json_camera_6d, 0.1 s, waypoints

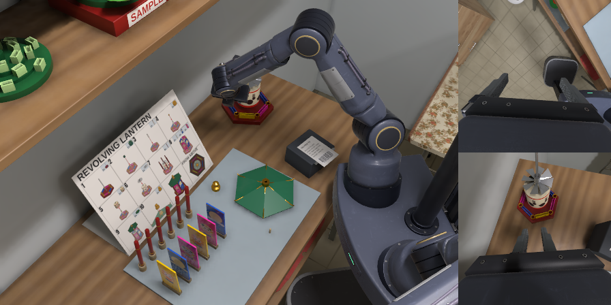R 17 -176 1569, 13 13 98, 97 20 -15, 27. L 188 411 815, -1 65 76, -15 -75 64, 110. Base. Camera 1257, 1 -65 -76
{"right": {"position": [0.017, -0.176, 1.569], "rotation": [0.211, -0.972, 0.098, 0.969, 0.195, -0.149], "gripper": 0.027}, "left": {"position": [0.188, 0.411, 0.815], "rotation": [-0.988, 0.109, -0.107, -0.152, -0.750, 0.644], "gripper": 0.110}, "base": [0.000, 0.000, 0.000]}

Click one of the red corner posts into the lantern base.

{"right": {"position": [-0.003, -0.138, 1.536], "rotation": [0.243, -0.960, 0.137, 0.960, 0.218, -0.175], "gripper": 0.027}, "left": {"position": [0.188, 0.411, 0.815], "rotation": [-0.988, 0.108, -0.107, -0.152, -0.750, 0.644], "gripper": 0.110}, "base": [0.000, 0.000, 0.000]}
